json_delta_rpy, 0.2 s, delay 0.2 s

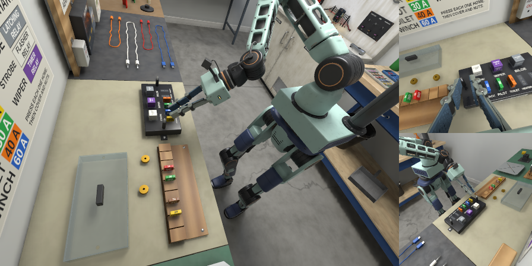R 528 -124 989, 75 -13 -65, -16 -99 0, 22. Base. Camera 722 289 1445, -40 -50 -77, -90 38 21

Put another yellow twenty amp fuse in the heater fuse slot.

{"arm": {"position": {"x": 9.4, "y": 45.4, "z": 0.1}}}
